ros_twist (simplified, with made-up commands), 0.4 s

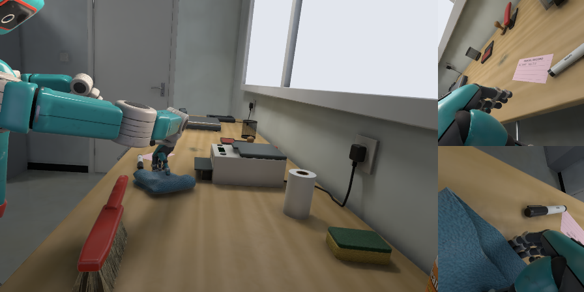R 436 -88 19, -3 -27 -96, 11 96 -27, 54, tips 10 -1 82, 14 63 83, 3 63 83, -8 63 80, -19 63 70. L 439 191 103, 6 -1 -100, -97 25 -6, 63, tips 10 8 81, 14 -68 82, 3 -70 83, -9 -70 81, -18 -67 68. Camera -61 -677 287, 77 60 -22, 63 -77 9

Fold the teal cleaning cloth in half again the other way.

right_twist: {linear: {x: 0.000, y: 0.000, z: 0.000}, angular: {x: 0.00, y: 0.00, z: 0.00}}
right_gripper: {position: 0.039}
right_thumb: {thumb_x: 0.000, thumb_y: 0.013, thumb_z: 0.000}
right_index: {index_x: 0.000, index_y: -0.014, index_z: 0.000}
right_middle: {middle_x: 0.000, middle_y: -0.017, middle_z: 0.000}
right_ring: {ring_x: 0.000, ring_y: -0.017, ring_z: 0.000}
right_little: {little_x: 0.001, little_y: -0.020, little_z: 0.002}
left_twist: {linear: {x: 0.000, y: 0.000, z: 0.000}, angular: {x: 0.00, y: 0.00, z: 0.00}}
left_gripper: {position: 0.063}
left_thumb: {thumb_x: 0.000, thumb_y: 0.000, thumb_z: 0.000}
left_index: {index_x: 0.000, index_y: 0.000, index_z: 0.000}
left_middle: {middle_x: 0.000, middle_y: 0.000, middle_z: 0.000}
left_ring: {ring_x: 0.000, ring_y: 0.000, ring_z: 0.000}
left_little: {little_x: 0.000, little_y: 0.000, little_z: 0.000}
